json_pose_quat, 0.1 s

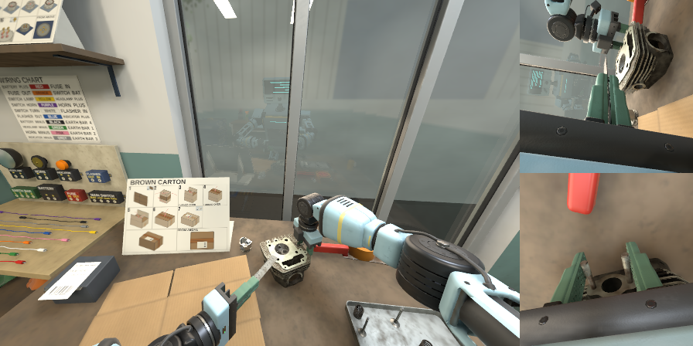R 668 -239 38, 2 1 -100, -98 -21 -2, 47. L 488 -31 153, 66 -74 -9, -5 7 -100, 1. Base. Head -7 23. Camera 205 -12 569, 91 -12 -39, -13 -99 0
{"right": {"position": [0.668, -0.239, 0.038], "rotation": [0.011, -0.779, 0.627, -0.001], "gripper": 0.047}, "left": {"position": [0.488, -0.031, 0.153], "rotation": [0.243, -0.260, 0.691, -0.629], "gripper": 0.001}, "base": [0.000, 0.000, 0.000], "head": [-0.129, 0.403]}

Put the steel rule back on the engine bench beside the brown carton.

{"right": {"position": [0.668, -0.242, 0.039], "rotation": [0.008, -0.715, 0.699, 0.001], "gripper": 0.037}, "left": {"position": [0.480, -0.036, 0.148], "rotation": [0.257, -0.253, 0.671, -0.648], "gripper": 0.000}, "head": [-0.127, 0.403]}
